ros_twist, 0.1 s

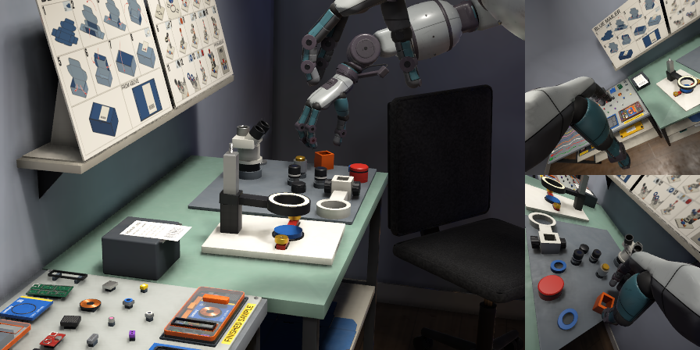R 751 -447 83, 1 2 -100, 78 63 2, 54, tips 21 21 153, 30 95 155, 6 95 155. L 567 445 426, 0 0 -100, -100 0 0, 119, tips 22 14 152, 30 -130 154, 6 -130 154. Base. Camera 436 1715 662, 21 -93 -30, -98 -22 1

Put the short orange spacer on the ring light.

right_twist: {linear: {x: -0.001, y: -0.002, z: -0.073}, angular: {x: -0.03, y: -0.03, z: 0.04}}
right_gripper: {position: 0.055}
right_thumb: {thumb_x: 0.000, thumb_y: 0.000, thumb_z: 0.000}
right_index: {index_x: 0.000, index_y: 0.000, index_z: 0.000}
right_middle: {middle_x: 0.000, middle_y: 0.000, middle_z: 0.000}
left_twist: {linear: {x: 0.000, y: 0.000, z: 0.000}, angular: {x: 0.00, y: 0.00, z: 0.00}}
left_gripper: {position: 0.119}
left_thumb: {thumb_x: 0.000, thumb_y: 0.000, thumb_z: 0.000}
left_index: {index_x: 0.000, index_y: 0.000, index_z: 0.000}
left_middle: {middle_x: 0.000, middle_y: 0.000, middle_z: 0.000}
cmd_vel: {linear: {x: 0.000, y: 0.000}, angular: {z: 0.00}}
